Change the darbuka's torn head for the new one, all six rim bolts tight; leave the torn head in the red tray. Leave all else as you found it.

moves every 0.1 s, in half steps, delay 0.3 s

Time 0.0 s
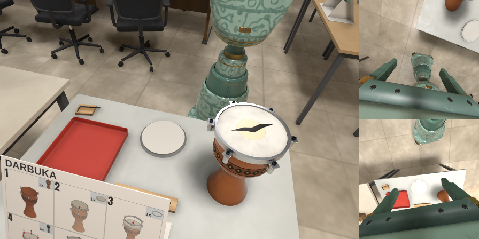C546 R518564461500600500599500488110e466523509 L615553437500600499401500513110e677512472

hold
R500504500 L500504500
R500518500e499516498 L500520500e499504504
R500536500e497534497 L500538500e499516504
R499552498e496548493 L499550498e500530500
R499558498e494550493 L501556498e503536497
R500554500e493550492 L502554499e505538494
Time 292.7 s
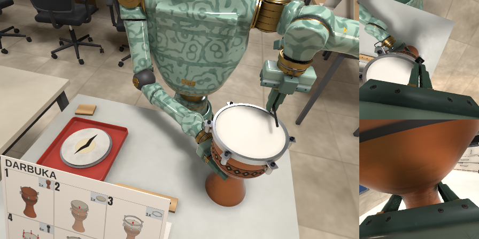C546 R553651342561510421421500439082e470640438 L568601361501600500597499477004e633564386

hold
L501500502500488500500
L502498501500478500500
L502492501500478500500
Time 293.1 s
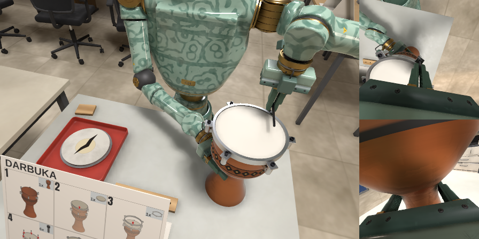C546 R553651342561510421421500439082e470640438 L568601361500600500596500472005e633564386

L501486502500484500500
L501488502
L500494500
hold
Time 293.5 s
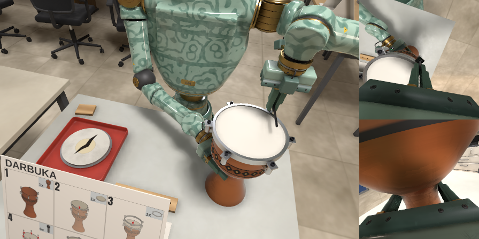C546 R553651342561510421421500439082e470640438 L568601361500600500598500483004e633563386

hold
L498490501500484500500
L494482495500464500500
L482482482500438500500
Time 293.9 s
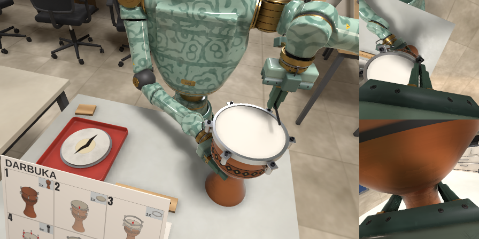C546 R553651342561510421421500439082e470640438 L568599361500600500599500486004e633562386

L467488468499416498500
L459494460499404498500
L456498459498400499500
L456498459498398501500
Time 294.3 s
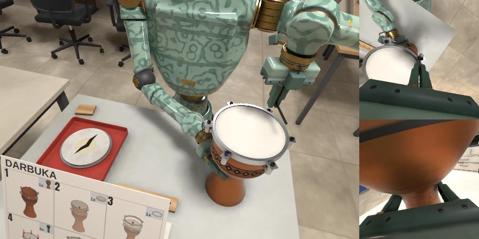C546 R553651342561510421421500439082e470640438 L566597359500600500599500511004e631559385

L456498457498396501500
L456498457498396501500
L456498457498396499500
L456498457498396499500
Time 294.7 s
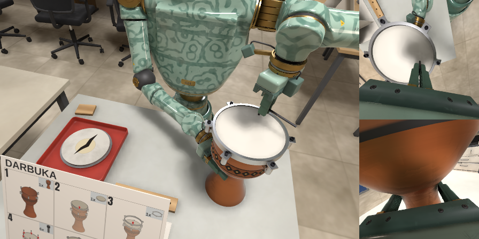C546 R553651342561510421421500439082e470640438 L557596351500600501568499573004e622553379

L456498457498396501500
L456498457498398501500
L456496457498398501500
L456498459498398501500
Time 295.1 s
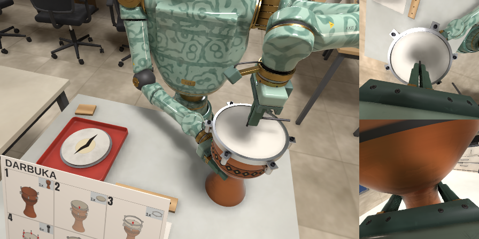C546 R553651342561510421421500439082e470640438 L547596340501600501491499600004e609545374

L457498461498400501500
L463504467498412501500
L474510475498428501500
L486514488498450501500
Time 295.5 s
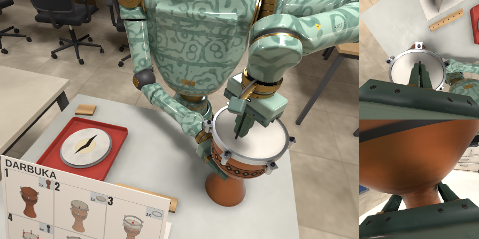C546 R553651342561510421421500439082e470640438 L538596331500600501426500567004e596539372

L494512495500468500500
L498506501500484500500
L501502502
hold
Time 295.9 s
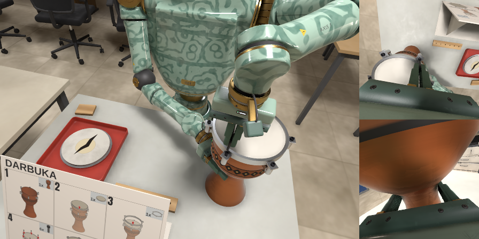C546 R553651342561510421421500439082e470640438 L533598327500600500404500529004e590538371

hold
L502502499
L502504499
L502506499
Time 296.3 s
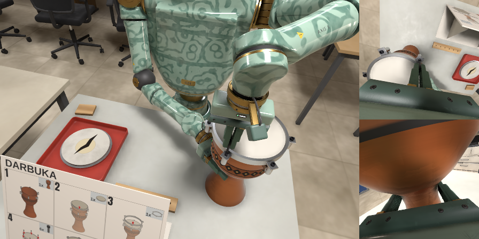C546 R553651342561510421421500439082e470640437 L533599327500600500403500522004e590538371

L501504502
L501506502
L501506502
hold
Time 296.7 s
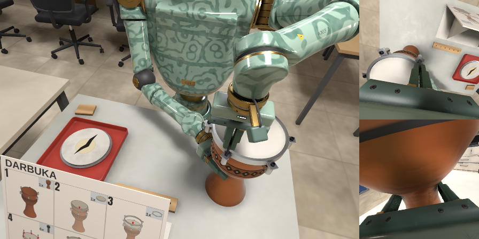C546 R553651342561510421421500439082e470640437 L533599326500600500403500522004e590539371

hold
L502500499500520500500
L504496499500536500500
L502500499500528500500
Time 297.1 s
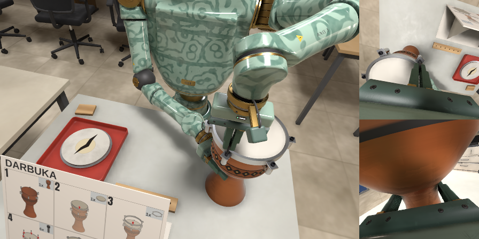C546 R553651342561510421421500439082e470640437 L533600326500600500403500522004e590539371

L500504500500512500500
L500506500
hold
hold
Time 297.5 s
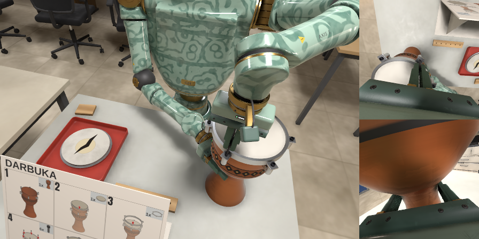C546 R553651342561510421421500439082e470640437 L534600326500600500408500538004e591541370

L502500499500518500500
L502496499500534500500
L502500499500528500500
L501504502
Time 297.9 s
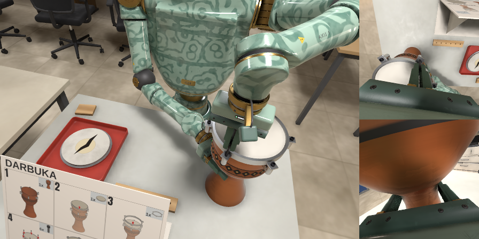C546 R553651342561510421421500439082e470640437 L534600326500600500409500540004e591541370

hold
hold
L502500499502520499500
L502496499502536499500
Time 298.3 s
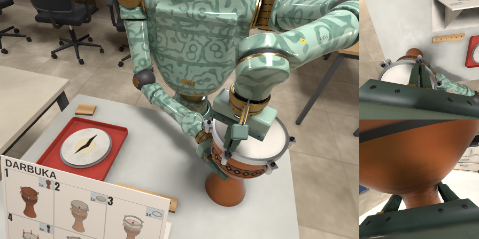C546 R553651342561510421421500439082e470640437 L534600326500600499416500554004e592542370

L502500499500528500500e498500499
L500504500
hold
hold
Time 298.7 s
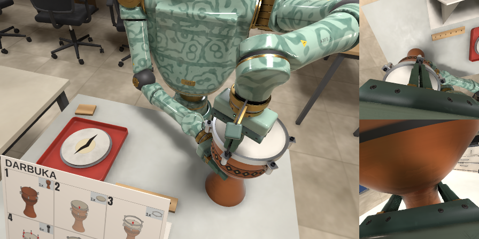C546 R553651342561510421421500439082e470640437 L534600326500600501426499567004e592544370

L502500499500520500500
L502496499500536500500
L502500499500528500500
L501504502
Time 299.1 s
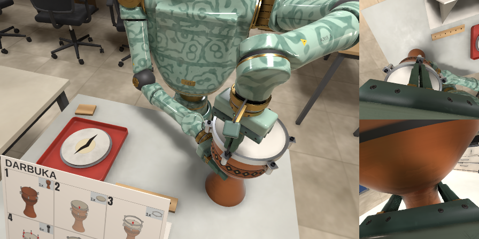C546 R553651342561510421421500439082e470640437 L534600326500600500428500569004e592543370

hold
hold
L502500499502520499500
L501496498502536499500
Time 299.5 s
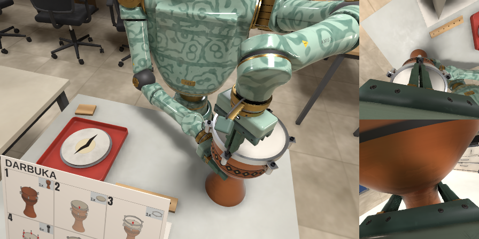C546 R553651342561510421421500439082e470640437 L534600326499600500440500580004e593544369

L501500498500528500500
L502504499
hold
L500504500499500498500
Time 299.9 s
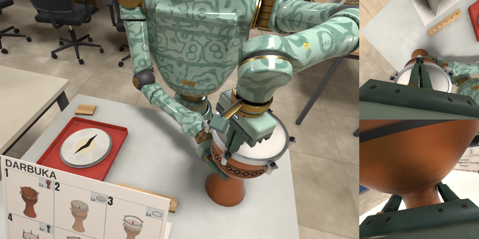C546 R553651342561510421421500439082e470640437 L535600325500600501453499588004e592546369

hold
hold
L502500499500508500500
L502496499500516500500
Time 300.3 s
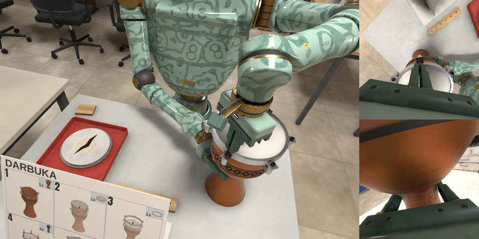C546 R553651342561510421421500439082e470640437 L535600325500600500455500589004e593546369

L502500499500514500500
L501504502
hold
hold
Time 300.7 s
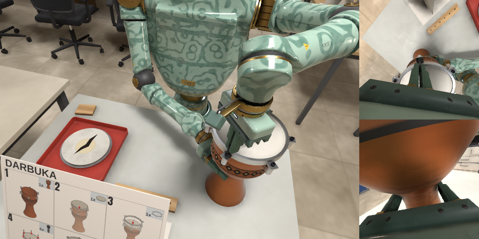C546 R553651342561510421421500439082e470640437 L535600325500600500462499592004e593547369

L501500502500480500500
L499496502500464500500
L499500502500470500500
L501504502
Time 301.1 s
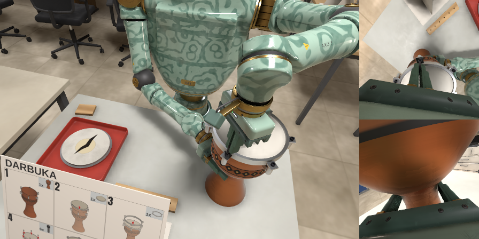C546 R553651342561510421421500439082e470640437 L535600325500600500462500592004e593547369

hold
L500504500
hold
hold
